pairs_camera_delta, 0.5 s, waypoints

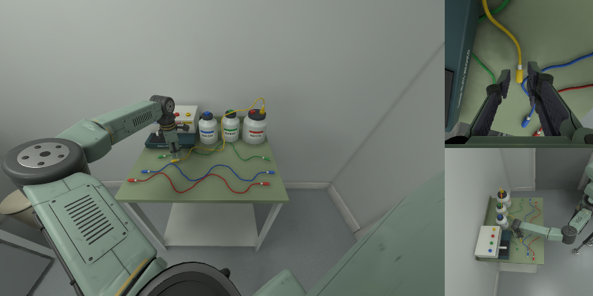R -228 21 725, 0 75 66, 37 61 -70, 26. Base. Head -30 41. Camera 555, 0 -75 -66

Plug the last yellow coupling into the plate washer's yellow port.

position x=-3 y=+24 z=+17 rotation rx=-0.3 ry=+1.0 rz=+0.9 | base forward=+0 left=+0 turn_left=+0.0
